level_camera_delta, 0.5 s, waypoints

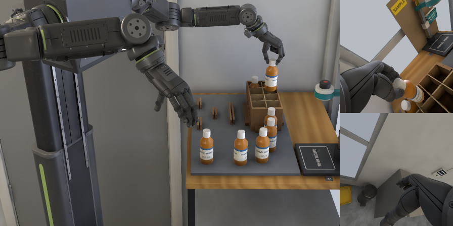R -5 575 1012, 0 100 0, 82 0 -57, 81, tips 13 -10 103, 18 89 104, 3 90 105, -11 90 102, -24 88 86. L 359 815 1809, 2 100 -1, -98 2 20, 17, tips 12 -24 104, 20 -55 106, 5 -53 105, -8 -35 47, -18 -35 42. Base. Camera 1044, -2 49 87, 100 3 0

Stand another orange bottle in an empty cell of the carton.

R499500500500500500500 L499566499499500499485t502484495i499510497m500505498r500500500l500500500
